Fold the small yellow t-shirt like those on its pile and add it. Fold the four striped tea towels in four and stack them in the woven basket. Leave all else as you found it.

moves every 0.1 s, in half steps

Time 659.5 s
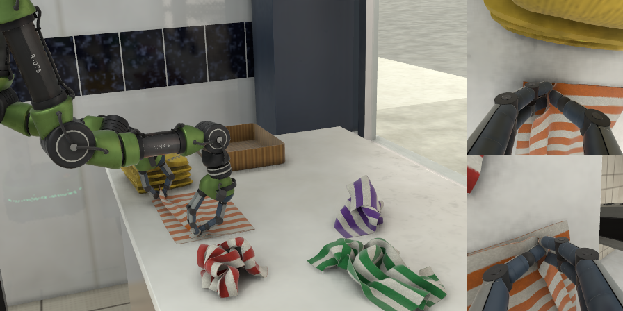C518 R470658585452587485416450481000t500492645i512503646m488504645e406587550 L439658649520598506590479539000t500510644i512501646m488498646e329586649

R493494496t500481500i500518500m500520501 L489498499t500518501i500473501m500476501
R491492496t500476501i500525500m500526501 L489498497t500527502i500467501m500469501
R489492497t500472502i500524501m500525501 L491496496t500528502i500470501m500472501
R489492499t500479501i500520501m500518501 L490496494t500515501i500482500m500482500
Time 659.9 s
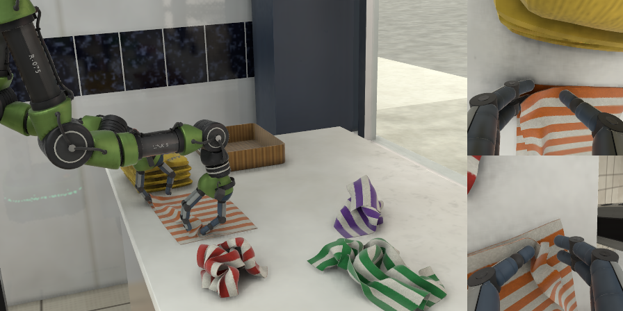C518 R469656585452587485415450481033t500475644i512524646m488526646e405588549 L438658649520598507590479539041t500532645i512474646m488473646e328585649

R489494499t500481500m500509500 L484496494t500505500i500488500m500489500
R491496498t500483500 L477494492i500491500m500493500
R491494496t500485501 L468492488i500493500m500495500
R491488496 L461488486i500496500m500498500
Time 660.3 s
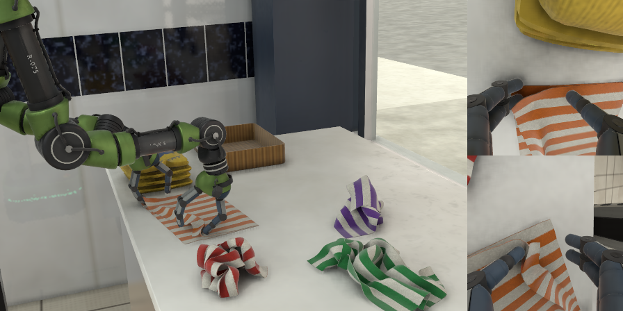C518 R468655585453587485415450481055t500463644i512535647m488535647e404588549 L435657647520598507590479539057t500537645i512462646m488463646e326584651

R491476496 L454478484i500502500m500501500
R489460497 L449468483
R489440499t500497501 L456452483m500502500
R489430497t500506500 L463442486i500502500
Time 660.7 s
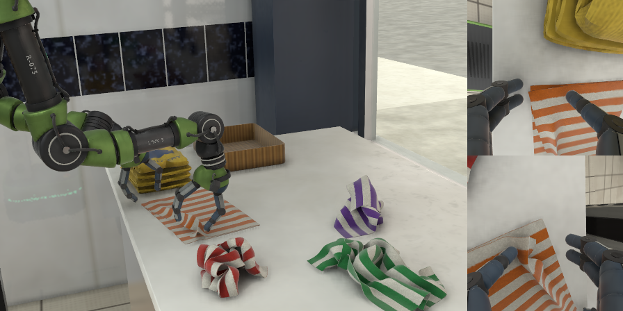C518 R467650584453587485415450481065t500453646i512535647m488535647e403588548 L428653645520598507590479539056t500537645i512463646m488463646e319582655

R491444498t500509500 L476452490
Rt500509500 L486470494
R498486499t500505500
hold
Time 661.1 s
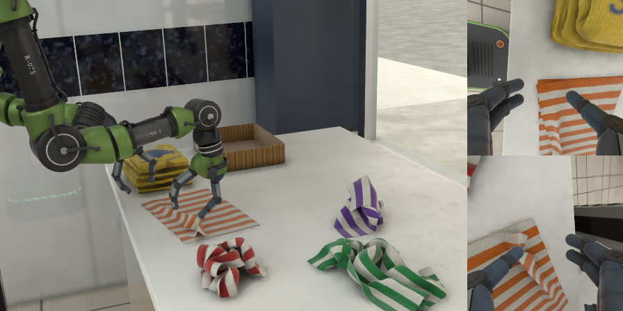C518 R466643584452587485415450481056t500462646i512535647m488535647e402588548 L425647644520598507590479539056t500537645i512464646m488464646e316580657

hold
hold
R496508501500502494500
R495516505501504489500
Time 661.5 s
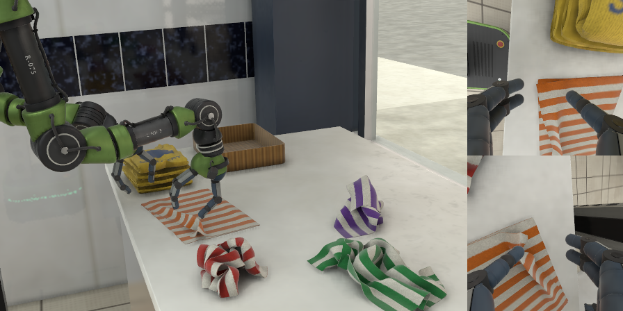C518 R466643584453587485415450481055t500463646i512535647m488535647e402588548 L425647644520598506590479539056t500537645i512464646m488464646e316580657

R492524508502504485500
R492528508501506483500
R492530508503506482500
R491530505503506482500
